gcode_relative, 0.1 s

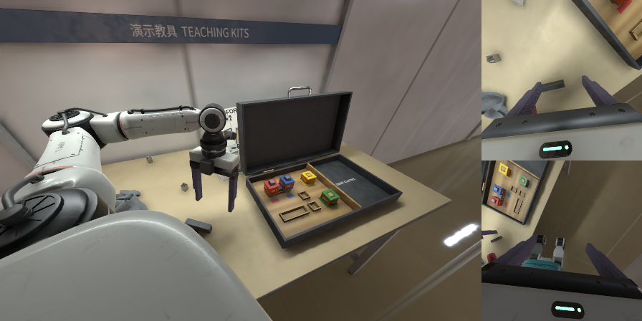R 426 -111 1235, 0 0 -100, 0 -100 0, 128. L 287 373 895, -15 -8 -99, 45 -89 0, 104. Base. Head 49 36. Camera 128 66 1291, 54 61 -58, 75 -66 0

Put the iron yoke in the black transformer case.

T2 G91 G1 X-13.8 Y5.5 Z-7.8 A-0.2 B0.6 C1.3 S103.8
